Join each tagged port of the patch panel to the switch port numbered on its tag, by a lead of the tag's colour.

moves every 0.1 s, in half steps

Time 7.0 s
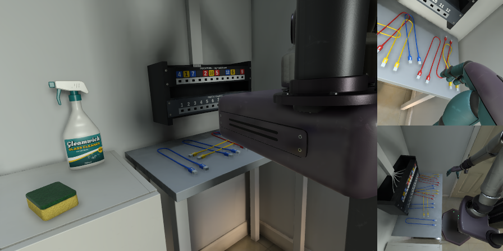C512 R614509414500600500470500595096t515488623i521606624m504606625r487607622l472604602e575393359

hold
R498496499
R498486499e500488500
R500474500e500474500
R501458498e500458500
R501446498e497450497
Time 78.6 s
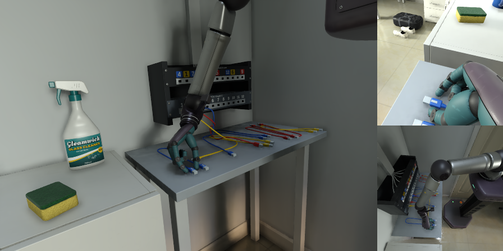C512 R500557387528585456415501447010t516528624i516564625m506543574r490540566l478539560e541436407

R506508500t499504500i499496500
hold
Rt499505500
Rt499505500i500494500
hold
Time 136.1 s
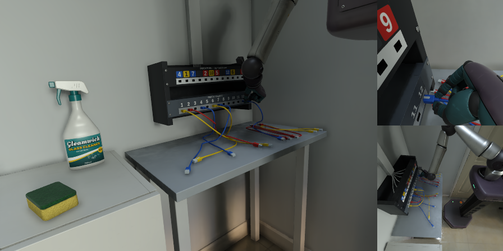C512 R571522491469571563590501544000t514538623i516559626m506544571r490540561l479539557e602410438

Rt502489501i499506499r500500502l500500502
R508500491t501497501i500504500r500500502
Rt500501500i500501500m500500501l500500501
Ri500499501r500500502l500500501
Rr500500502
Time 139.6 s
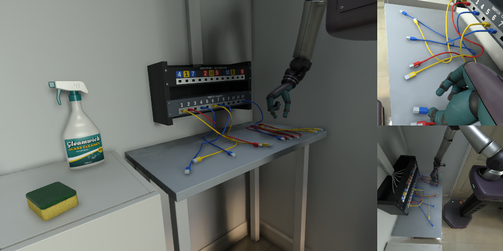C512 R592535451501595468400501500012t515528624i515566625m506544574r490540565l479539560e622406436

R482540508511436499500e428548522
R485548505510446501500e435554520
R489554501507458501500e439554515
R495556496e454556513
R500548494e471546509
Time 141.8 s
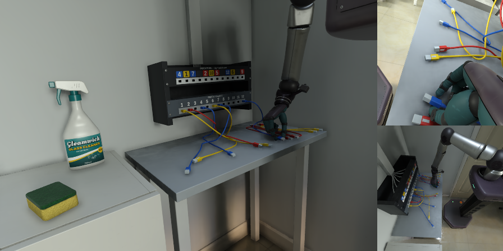C512 R591557448510596473405501470010t515529624i516565625m506544574r490540565l479539560e609426441

hold
Rt500504500i500495500
Rt500504500i501494500
Rt500501500i500497499
Rt500507498i501490497m500500499r500500499l500500499
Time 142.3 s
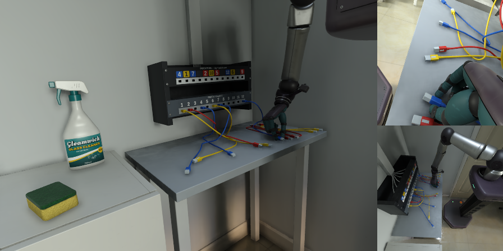C512 R591556448509596473405501470005t515533625i516561626m506544574r490540565l479539560e609426441

Rt501514495i502484494m500500497r500500497l501500497
Rt501519493i503482493
Rm500500497r500500497
R500496497t501519493i503483493m500500497r500500497l501500497
R498488499t502518494m500500497
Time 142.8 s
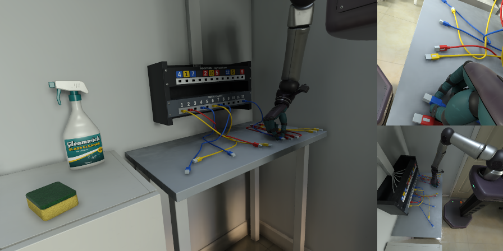C512 R591557448510596474404502470001t515534624i516558625m507544571r491540562l479539556e609426441

R500480500m500500497r499500497
R500474500t502513496i502489497m500500497r499500497l500500498
R500474500t502508498i501494499m500500497l500500498
R500478500m500500497r500501498
R500484500i501493498m500500497l500501498
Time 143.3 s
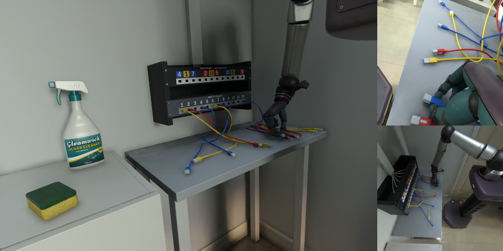C512 R591553448510596474404502470003t515534624i516558626m507544566r490540558l479539553e608422441

Rm500500497
hold
Rt501509497m500501498r500501499l500501499
hold
hold
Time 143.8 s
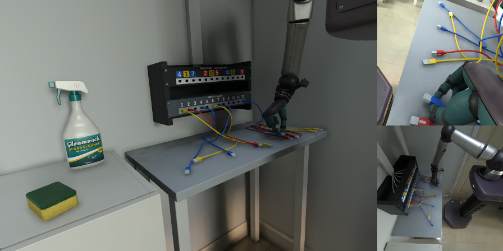C512 R591552448510596474404502470003t515534624i516558626m507545562r490541556l478541551e608421441

R486482485502508501500r499502499l500501500e508478497
R471466472503516503500e512454492
R450456454503526503500e516436488
R435456440504534501500e519432485
R420462427506542502500
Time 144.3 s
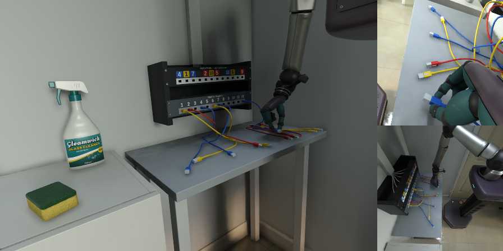C512 R585546442506596474402501482003t515534624i516558626m507545562r490543556l478542551e610413439

R413470421506546502500
R408486414506550502500
R409498412507550501500e614528494
R429506427504540498500t501510497i501492497e630556495
R453504448501526498500t501512496i501490496e627570489
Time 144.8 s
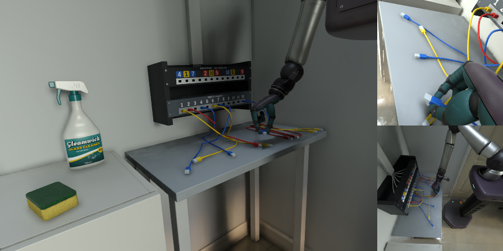C512 R568544428497598478401500512003t515534624i516558626m507545562r490543556l478542551e626412437

R470504471503518500500t502514496i502488496e601564488
R476506476502512501500t501509498i501494498e570558490
R477508472500510500500e509530502
R478508473500510500500i501493498e447496515
R479508476502512501500e411480520
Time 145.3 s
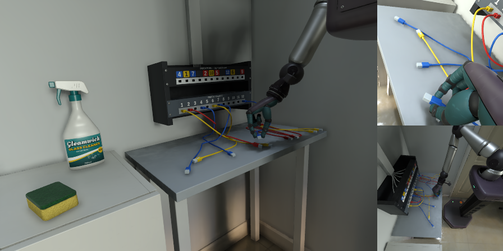C512 R561545421495598479403500525003t515534624i516559625m507545562r490543556l478542551e636420437

R477510480503512500500e401478519
R470526474503516500500e386500520
R465542467504520498500e375526518
R468556469504518498500
R480558477504514498500
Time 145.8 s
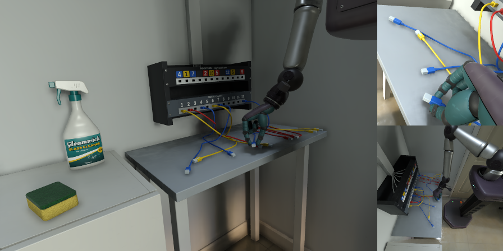C512 R554551416493598481406500535003t515534624i516559626m507545562r490543556l478542551e614421441

R489542488
hold
hold
hold
R501500498
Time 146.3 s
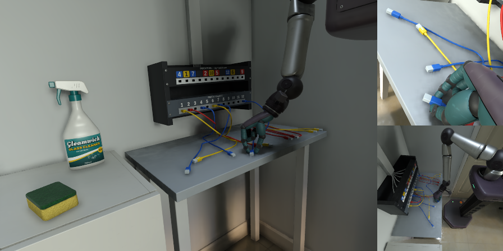C512 R553557414492598483408500538003t515534624i516559626m507545562r490543556l478542551e609427441

hold
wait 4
Rt501504499i500496499
Rt500501500i500499500
Rt500498500i500502500
Rt500496500i500504500
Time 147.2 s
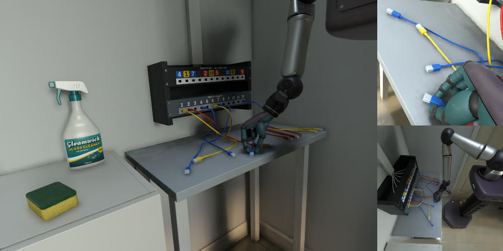C512 R553557414492598483408500538005t515533624i516561626m507545562r490543556l478542551e609426441

R501502498t500494500i499506500m500500502r500499502l500499501
Rt500494500i499505500m500499505r500498504l501498503
Rt500494500m500497506r501497505l501498505
Rt500495500m500499504r500499506
Rm500500502
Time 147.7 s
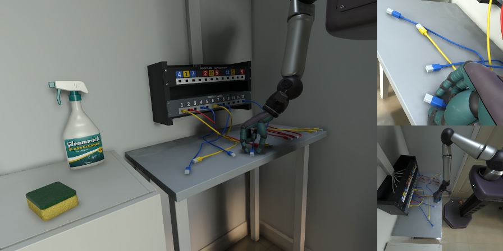C512 R553557414492598483408500538012t515527624i515565626m507543568r490540562l479539556e609427441

Rm500500502r500500504l500500502
Ri500502500r500500502
Rm499500502r500500502l500500502
Rt500500501m499501505r500500502l501500502
Rt500503500i500495499r500500501
